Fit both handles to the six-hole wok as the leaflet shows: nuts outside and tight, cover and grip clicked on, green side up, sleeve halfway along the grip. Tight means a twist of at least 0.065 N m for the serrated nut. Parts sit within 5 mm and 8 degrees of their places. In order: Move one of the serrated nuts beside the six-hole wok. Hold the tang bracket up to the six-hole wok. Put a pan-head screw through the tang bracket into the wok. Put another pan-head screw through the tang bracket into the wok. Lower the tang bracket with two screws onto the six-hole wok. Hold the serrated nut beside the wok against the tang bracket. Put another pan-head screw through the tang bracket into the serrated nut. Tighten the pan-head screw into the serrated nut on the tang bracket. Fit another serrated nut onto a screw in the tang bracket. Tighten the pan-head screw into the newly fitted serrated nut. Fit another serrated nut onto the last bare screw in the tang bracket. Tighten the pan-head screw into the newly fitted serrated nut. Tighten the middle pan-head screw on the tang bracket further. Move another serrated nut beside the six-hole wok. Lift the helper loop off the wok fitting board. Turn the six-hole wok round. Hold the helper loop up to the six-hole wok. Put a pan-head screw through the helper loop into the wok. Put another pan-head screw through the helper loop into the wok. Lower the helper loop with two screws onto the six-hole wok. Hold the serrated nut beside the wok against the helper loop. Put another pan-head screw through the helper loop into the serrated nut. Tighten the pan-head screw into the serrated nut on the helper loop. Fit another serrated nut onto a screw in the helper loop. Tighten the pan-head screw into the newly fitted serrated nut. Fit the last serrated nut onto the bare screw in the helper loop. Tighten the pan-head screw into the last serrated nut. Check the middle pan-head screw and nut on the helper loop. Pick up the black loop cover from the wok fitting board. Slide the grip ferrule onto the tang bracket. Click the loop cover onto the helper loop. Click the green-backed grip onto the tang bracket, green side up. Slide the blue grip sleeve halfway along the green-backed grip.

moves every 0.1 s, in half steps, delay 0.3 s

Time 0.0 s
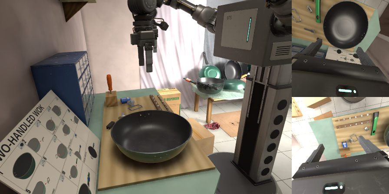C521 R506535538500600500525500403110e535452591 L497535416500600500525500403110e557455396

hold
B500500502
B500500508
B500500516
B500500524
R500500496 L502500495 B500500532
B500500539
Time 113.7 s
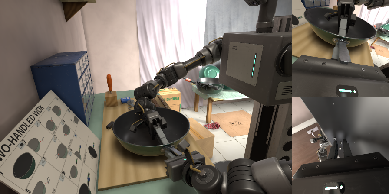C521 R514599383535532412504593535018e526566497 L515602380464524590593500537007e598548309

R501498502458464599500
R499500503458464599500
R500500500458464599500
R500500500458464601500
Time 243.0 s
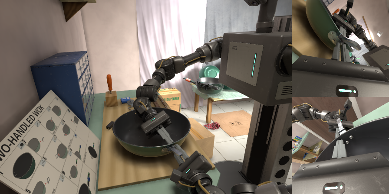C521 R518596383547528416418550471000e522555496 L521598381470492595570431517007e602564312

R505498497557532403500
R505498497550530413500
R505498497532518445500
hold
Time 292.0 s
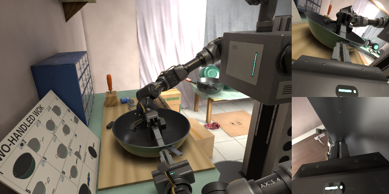C521 R510597379523529407510594531008e527571498 L510599377483499599596477517007e588563319

hold
hold
R499500503
R499498507
R499498507493494523500
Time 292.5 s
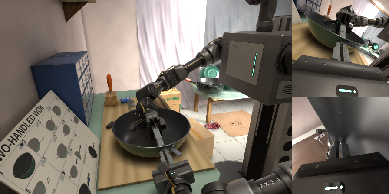C521 R509597379523529407510594531012e527571497 L510599377483499599596477516007e588563319

R498498505482482561500
R499498503475472593500
R500500500473468603500
R502500499474468605500
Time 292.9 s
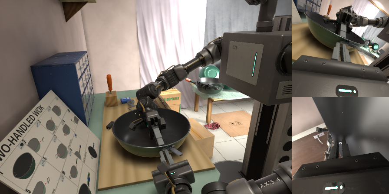C521 R509597380522528407499596529012e527571499 L510599377483499599596477516007e588563319

R501500502474468605500
R499498503472468606500
R498500501472468606500
R500500500472468606500
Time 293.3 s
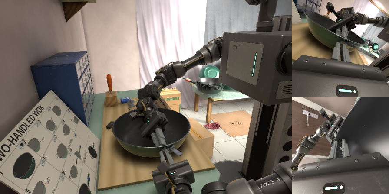C521 R509597380523528407431572505012e524566500 L510599377483499599596477516007e588563319

R502500499472468606500
R503500501472468606500
R500500500474468605500
R498500501474468605500
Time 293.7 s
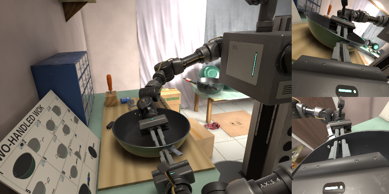C521 R509597380523528407403504477012e522559501 L510599377483499599596477516007e588563319

R498500501474468605500
R500500500473468603500
R500498500472468606500
R502500499477474583500
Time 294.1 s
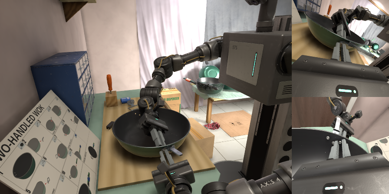C521 R509597380523528407434434464012e520553500 L510599377483499599596477516007e588563319

R502502495487486543500
R503502492497496512500
hold
hold
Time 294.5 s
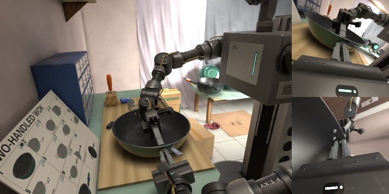C521 R509597380523528407495405470012e520548497 L510599377483499599596477516007e588563319

hold
R500500500499500498488
R500500500
hold
hold
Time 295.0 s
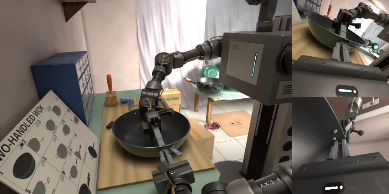C521 R509597379523528407497405470012e521548495 L510599377483499599596477516007e588563319

hold
hold
R500500500508508479500
R500500500518520439500
R501500502523528408500
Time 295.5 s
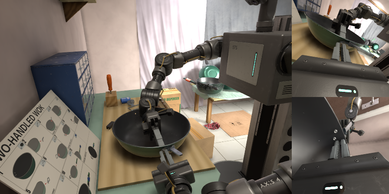C521 R509597379523528407496405470008e521548495 L510599377483499599596477516007e588563319

R501500502526532395500
R500498500526532395500
R500498500527532393500
R500498500526532395500
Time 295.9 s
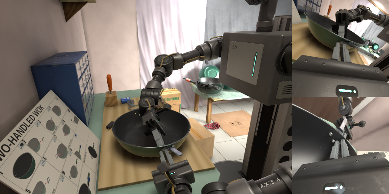C521 R509597379523528407451421464008e521550497 L510599377483499599596477516007e588564319

R500498500526532395500
R500498500526532395500
R500498500526534393500
R500498500526534393500
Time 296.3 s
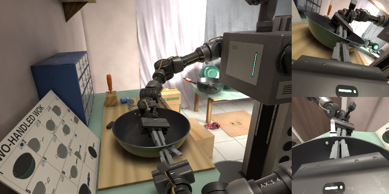C521 R509597379523529407405484472008e521556499 L510599377483499599596477516007e588564319

R500498500526532395500
R498498501526532395500
R498498501526532395500
R498498501526534393500
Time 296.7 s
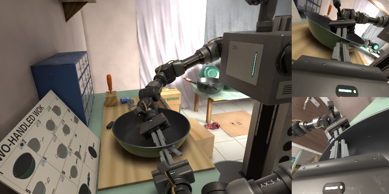C521 R510597379523528407418557497008e523563500 L510599377483499599596477517007e588563319

R498498501526532395500
R498500501520526416500
R498500501511514457500
hold
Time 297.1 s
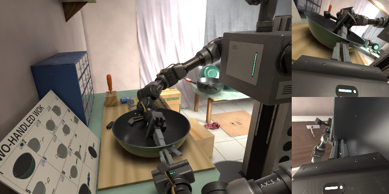C521 R510597379522528407481595524008e526568499 L510599377483499599596477517007e588563319

R498500501500500500500
hold
hold
R498498501
